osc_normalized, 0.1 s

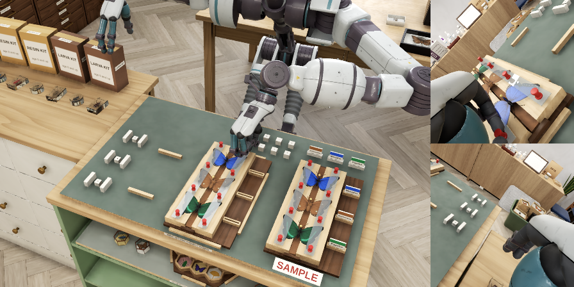R 540 -428 233, 0 0 -100, 100 0 0, 119, tips 21 -14 152, 30 130 154, 6 130 155. L 730 104 50, 11 12 -99, -94 33 -7, 0, tips 24 -44 132, 27 -70 135, 9 -56 78. Base. Camera 1681 392 988, -69 -28 -67, -38 93 0

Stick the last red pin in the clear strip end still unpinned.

[0.000, 0.000, 0.000, 0.000, 0.000, 0.000, -1.00, 0.000, 0.000, 0.000, 0.000, 0.000, 0.000, 0.000, 0.000, 0.000, 0.000, 0.000, 0.000, 0.000, 0.000, 0.000, 1.00, -0.002, 0.011, 0.002, 0.000, 0.000, 0.000, 0.000, 0.000, 0.000, 0.000, 0.000, 0.000]
